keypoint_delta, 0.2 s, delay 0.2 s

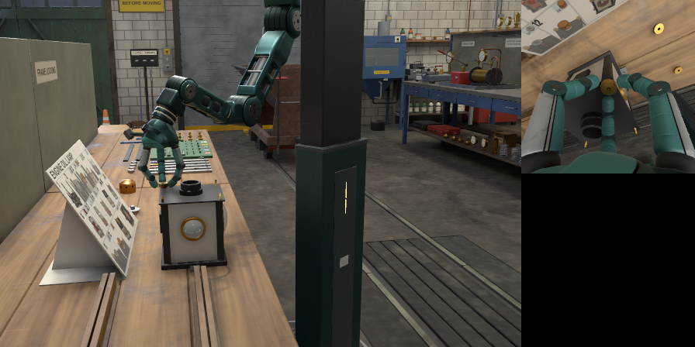R -258 331 1312, 0 100 0, 74 0 67, 30, tips 0 -23 152, 20 12 152, -20 12 152. Base. Camera 517, 0 23 97, 100 1 0

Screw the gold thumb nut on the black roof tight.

R500500501514501517484501482t500506499i494496498m506497498 B500500500
